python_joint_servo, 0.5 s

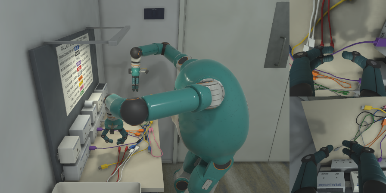R joints 71 94 -44 128 101 -91 -36, 362 -313 183, 4 0 -100, 0 100 0, 23, tips 0 -20 146, 12 19 146, -12 19 147. L joints 95 56 -85 108 89 -72 -110, 447 124 52, 1 -5 -100, 100 -3 1, 18, tips 0 18 129, 12 -17 131, -12 -17 131. Torso joints 461. Base. Camera 284 1058 682, 1 -93 -38, -100 -1 -1
right.servo_j([1.239, 1.642, -0.774, 2.240, 1.770, -1.585, -0.621])
right.gripper.move(0.023)
right.move_thumb(0.000, -0.020, 0.146)
right.move_index(0.012, 0.019, 0.146)
right.move_middle(-0.012, 0.019, 0.147)
left.servo_j([1.654, 0.978, -1.492, 1.882, 1.552, -1.262, -1.920])
left.gripper.move(0.018)
left.move_thumb(0.000, 0.018, 0.129)
left.move_index(0.012, -0.017, 0.131)
left.move_middle(-0.012, -0.017, 0.131)
torso.move(0.461)
base.move(0.000, 0.000, 0.000)

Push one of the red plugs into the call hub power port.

right.servo_j([1.238, 1.642, -0.775, 2.240, 1.769, -1.584, -0.621])
right.gripper.move(0.022)
right.move_thumb(0.000, -0.021, 0.146)
left.servo_j([1.653, 0.995, -1.488, 1.960, 1.537, -1.268, -1.762])
